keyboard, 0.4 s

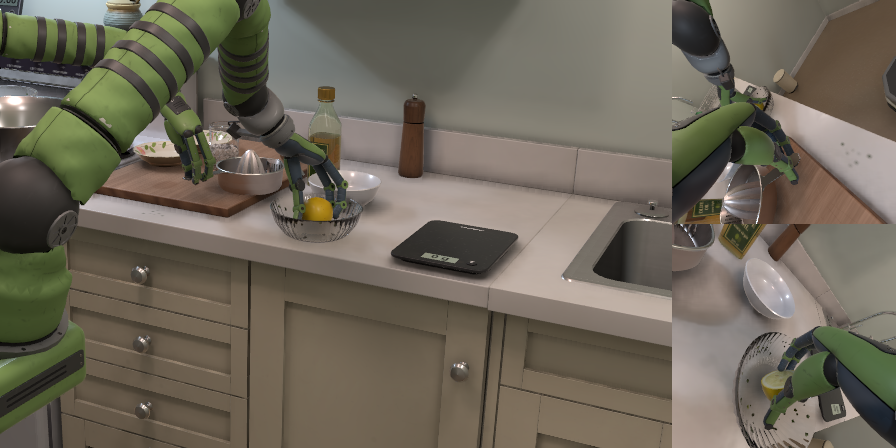R -20 565 1761, 22 94 -26, 76 0 65, 64, tips 15 0 146, 23 76 144, 6 82 145. L -251 536 1902, 20 97 17, -67 0 74, 19, tips 16 -23 147, 23 -57 144, 6 -59 144. Camera 605, 1 31 95, 100 -4 0

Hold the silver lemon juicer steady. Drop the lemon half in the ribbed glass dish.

R> f1 z7 thumb 0 -5 -1 index 0 5 0 middle 0 5 1 L> x15
